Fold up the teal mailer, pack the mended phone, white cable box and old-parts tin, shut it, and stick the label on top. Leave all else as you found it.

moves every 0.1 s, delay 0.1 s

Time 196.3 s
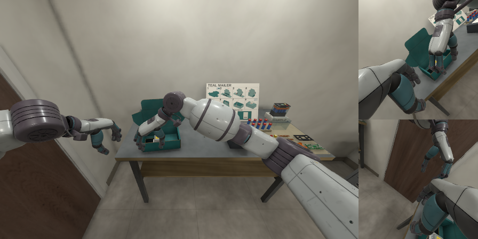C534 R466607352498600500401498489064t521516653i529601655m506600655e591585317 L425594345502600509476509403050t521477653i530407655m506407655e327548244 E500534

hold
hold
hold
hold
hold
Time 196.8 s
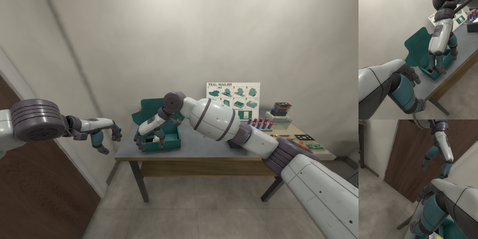C534 R466607352498600500401498489064t521516653i529601655m506600655e590584314 L425595344502600508476508403050t521477653i530407655m506407655e327548242 E500534

hold
hold
hold
hold
R507489507499505502500t500503500i500497500m500496500 L511487514502497500500t500496500i500503500m500503500
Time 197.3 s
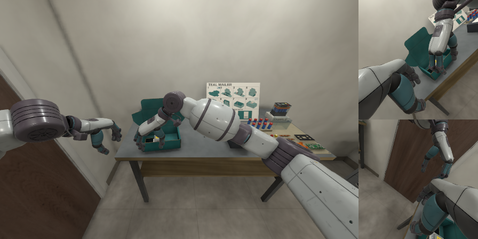C534 R466608352498600500401498489064t521516653i529601655m506600655e590584314 L425595344502600508476508403050t521477653i530407655m506407655e327548241 E500534

R514481515497510505500t500506500i500494500m500493500 L523476530504493500500t500494500i500505500m500505500
R520484522495514507500t500509500i500491500m500490500 L530470539504492500500i500505500m500505500
R523494524495516507500t500511500i500489500m500490500 L530471539504492500500t500495500i500505500m500505500
R523496523495516507500t500510500i500489500m500489500 L529470537505492500500t500496500i500505500m500505500e526503555
R522496522495516507500t500510500i500494500m500494500 L528470535505492501500t500496500i500504500m500504500e528499554
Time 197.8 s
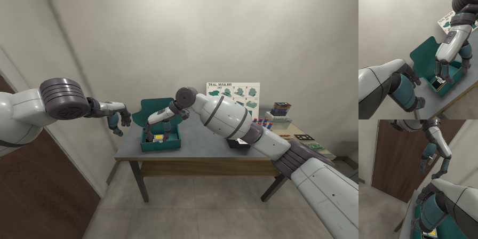C534 R474601360488599495401489512042t521526653i529589655m506589655e597585311 L437582360502599514488514402037t522470653i530413655m506413655e335552262 E500534

R522496522496516507500t500503500i501494500m500495500 L528469536505492501500t500493498i500505499m500503499e531498553
R522498523496517508500t500503500 L528470537505492500500t500499500i500501500m500501500e533497550
R523498524495517508500t500501499i500496499m500498499 L529470537506492500500t500497500i500502500m500501500e533493546
R522498523495516507500t501508498i500494498m500497499 L529471536506492501500t500492498i500506499m500503499
R522497522496516507500t500501500i499500500m500500499 L529473537505492501500t500501500i500499500m500501500
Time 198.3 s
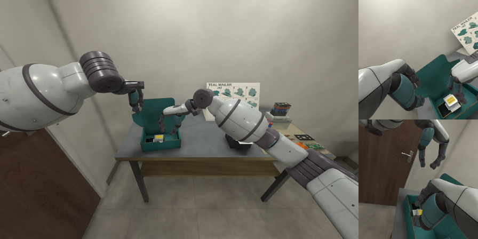C534 R485599373472596491412478542027t522533653i530581654m506582654e608588304 L453566379499597523502523403027t522465653i530418654m506417654e351551288 E500534

R522497521496516507500i500502501m500501501 L529477539504493500500m500499500
R522498522496516507500i500503501m500501501 L530486542503496500500i500496501e539494536
R521497522496517508500e515502488 L529499542e535497530
R522498522496517508500 L522520534e525507519
R522497522496516507500 L512536522e513518508
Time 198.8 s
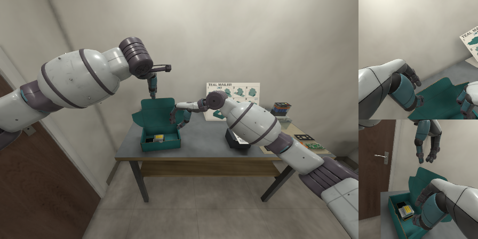C534 R496597384457590494432472568027t522534653i530582655m506582655e615591297 L468559400497597526510526404030t522467653i530417655m506417654e372547308 E500534

R521498521495516507500 L504538511e504519501
R520497521496516507500 L500528504e498514497
R521498521496517507500 L499515501
R522497521496517507500 L500505500501500500500
R522497521495516507500 L500500500
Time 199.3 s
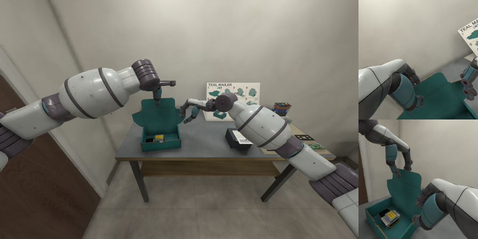C534 R508596396445584501459472587027t522534653i530582655m506582655e621592292 L470573405497596527510527404030t522467653i530417655m506417654e375554310 E500534

R521498522495516507500 L500500500
R521498522496517507500
R520498521496517507500
R520497521496516507500
R519498519496515506500
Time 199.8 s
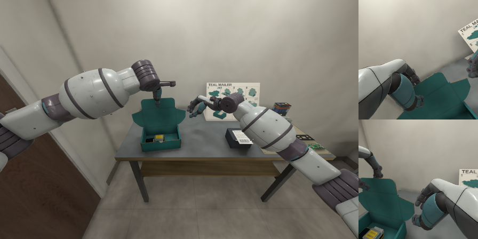C534 R519594408436576512491477597027t522534653i530582655m506582655e622595289 L470573405497596527510528404030t522467653i530417655m506417654e375554310 E500534

R512499512497510504500
hold
hold
hold
R500500500
